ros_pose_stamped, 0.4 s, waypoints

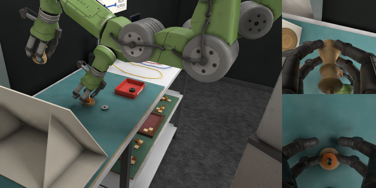R 552 255 834, 42 18 -89, 40 -91 0, 30, tips 18 -24 130, 18 22 131, -18 23 131, -18 -23 131. L 586 396 1034, 39 15 -91, 59 -80 13, 17, tips 19 16 145, 18 -18 146, -18 -19 145, -18 20 146. Base. Camera -225 635 1352, 65 -58 -50, -63 -77 7
right_pose: {position: {x: 0.5517, y: 0.2554, z: 0.8340}, orientation: {x: -0.951, y: -0.201, z: -0.229, w: 0.046}}
right_gripper: {position: 0.0302}
right_thumb: {thumb_x: 0.0184, thumb_y: -0.0238, thumb_z: 0.1304}
right_index: {index_x: 0.0184, index_y: 0.0224, index_z: 0.1306}
right_middle: {middle_x: -0.0184, middle_y: 0.0231, middle_z: 0.1307}
right_ring: {ring_x: -0.0184, ring_y: -0.0233, ring_z: 0.1308}
left_pose: {position: {x: 0.5861, y: 0.3962, z: 1.0338}, orientation: {x: -0.923, y: -0.318, z: -0.216, w: 0.006}}
left_gripper: {position: 0.0175}
left_thumb: {thumb_x: 0.0194, thumb_y: 0.0156, thumb_z: 0.1446}
left_index: {index_x: 0.0184, index_y: -0.0179, index_z: 0.1456}
left_middle: {middle_x: -0.0184, middle_y: -0.0193, middle_z: 0.1454}
left_ring: {ring_x: -0.0184, ring_y: 0.0200, ring_z: 0.1459}
base: {forward: 0.0000, left: 0.0000, turn_left: 0.000}

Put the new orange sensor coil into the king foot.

right_pose: {position: {x: 0.5506, y: 0.2552, z: 0.8372}, orientation: {x: -0.951, y: -0.201, z: -0.229, w: 0.046}}
right_gripper: {position: 0.0344}
right_thumb: {thumb_x: 0.0184, thumb_y: -0.0245, thumb_z: 0.1305}
right_index: {index_x: 0.0184, index_y: 0.0252, index_z: 0.1307}
right_middle: {middle_x: -0.0184, middle_y: 0.0252, middle_z: 0.1307}
right_ring: {ring_x: -0.0184, ring_y: -0.0253, ring_z: 0.1308}
left_pose: {position: {x: 0.5862, y: 0.3963, z: 1.0337}, orientation: {x: -0.923, y: -0.318, z: -0.216, w: 0.007}}
left_gripper: {position: 0.0023}
left_thumb: {thumb_x: 0.0181, thumb_y: 0.0111, thumb_z: 0.1432}
left_index: {index_x: 0.0184, index_y: -0.0069, index_z: 0.1415}
left_middle: {middle_x: -0.0184, middle_y: -0.0083, middle_z: 0.1414}
left_ring: {ring_x: -0.0184, ring_y: 0.0070, ring_z: 0.1417}
base: {forward: 0.0000, left: 0.0001, turn_left: 0.000}
